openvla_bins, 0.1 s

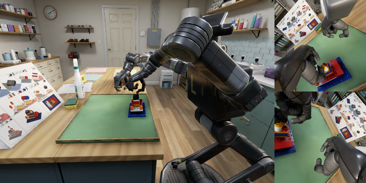R -98 -4 882, 0 93 36, -74 24 -63, 13, tips 17 27 106, 18 67 108, 6 44 75, -10 40 66, -21 39 60. L -10 4 769, -5 93 36, 100 5 1, 13, tips 17 -26 108, 17 -66 108, 6 -43 74, -9 -40 66, -21 -39 59. Base. Camera 392, 1 -94 -35

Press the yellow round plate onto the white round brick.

128 128 128 128 128 128 34 128 128 128 128 128 128 128 128 128 128 128 128 128 128 128 128 130 129 128 128 128 32 128 128 128 128 128 128 128 128 128 128 128 128 128 128 128 128 128 128
